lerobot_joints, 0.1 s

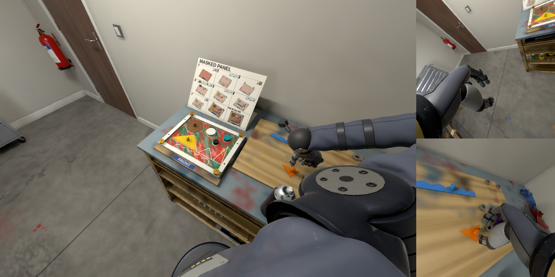R joints 48 107 -88 133 45 -84 146, 222 -530 958, 0 0 -100, -23 -97 0, 29, tips 15 25 124, 24 69 125, 6 69 125, -10 41 66, -22 39 59. L joints 72 108 -50 110 112 -74 -14, 375 482 1241, 0 0 -100, -94 34 0, 34, tips 15 -22 124, 24 -72 126, 6 -71 125, -10 -40 66, -22 -39 60. Torso joints 788. Base. Head -30 49. Camera 117 -39 1497, 57 -33 -75, -50 -87 0
{"right_j1.pos": 47.5, "right_j2.pos": 106.7, "right_j3.pos": -87.9, "right_j4.pos": 133.3, "right_j5.pos": 45.3, "right_j6.pos": -83.6, "right_j7.pos": 146.0, "right_grip.pos": 30, "right_thumb_x.pos": 15.1, "right_thumb_y.pos": 24.7, "right_thumb_z.pos": 124.1, "right_index_x.pos": 23.9, "right_index_y.pos": 69.1, "right_index_z.pos": 124.8, "right_middle_x.pos": 5.9, "right_middle_y.pos": 68.9, "right_middle_z.pos": 124.8, "right_ring_x.pos": -9.9, "right_ring_y.pos": 40.5, "right_ring_z.pos": 65.6, "right_little_x.pos": -21.6, "right_little_y.pos": 39.3, "right_little_z.pos": 59.2, "left_j1.pos": 71.9, "left_j2.pos": 107.8, "left_j3.pos": -49.6, "left_j4.pos": 109.6, "left_j5.pos": 112.5, "left_j6.pos": -73.7, "left_j7.pos": -13.6, "left_grip.pos": 35, "left_thumb_x.pos": 14.9, "left_thumb_y.pos": -22.5, "left_thumb_z.pos": 124.0, "left_index_x.pos": 23.7, "left_index_y.pos": -71.7, "left_index_z.pos": 125.7, "left_middle_x.pos": 6.3, "left_middle_y.pos": -71.3, "left_middle_z.pos": 125.2, "left_ring_x.pos": -9.7, "left_ring_y.pos": -40.0, "left_ring_z.pos": 65.9, "left_little_x.pos": -21.6, "left_little_y.pos": -38.8, "left_little_z.pos": 59.9, "t1.pos": 788.2, "forward.pos": 0.0, "left.pos": 0.0, "turn_left.pos": 0.0, "pan.pos": -30.1, "tilt.pos": 49.0}

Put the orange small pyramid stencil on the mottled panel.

{"right_j1.pos": 47.5, "right_j2.pos": 106.7, "right_j3.pos": -87.9, "right_j4.pos": 133.3, "right_j5.pos": 45.3, "right_j6.pos": -83.6, "right_j7.pos": 146.0, "right_grip.pos": 31, "right_thumb_x.pos": 15.2, "right_thumb_y.pos": 24.8, "right_thumb_z.pos": 124.1, "right_index_x.pos": 23.9, "right_index_y.pos": 69.2, "right_index_z.pos": 124.8, "right_middle_x.pos": 5.9, "right_middle_y.pos": 68.5, "right_middle_z.pos": 124.7, "right_ring_x.pos": -9.9, "right_ring_y.pos": 40.5, "right_ring_z.pos": 65.7, "right_little_x.pos": -20.6, "right_little_y.pos": 38.6, "right_little_z.pos": 58.6, "left_j1.pos": 71.9, "left_j2.pos": 107.8, "left_j3.pos": -49.6, "left_j4.pos": 109.6, "left_j5.pos": 112.5, "left_j6.pos": -73.7, "left_j7.pos": -13.7, "left_grip.pos": 36, "left_thumb_x.pos": 15.1, "left_thumb_y.pos": -22.3, "left_thumb_z.pos": 124.0, "left_index_x.pos": 23.8, "left_index_y.pos": -72.2, "left_index_z.pos": 125.7, "left_middle_x.pos": 6.3, "left_middle_y.pos": -70.5, "left_middle_z.pos": 125.2, "left_ring_x.pos": -9.8, "left_ring_y.pos": -40.2, "left_ring_z.pos": 65.5, "left_little_x.pos": -21.4, "left_little_y.pos": -38.8, "left_little_z.pos": 60.0, "t1.pos": 788.2, "forward.pos": 0.0, "left.pos": 0.0, "turn_left.pos": 0.0, "pan.pos": -30.2, "tilt.pos": 49.0}
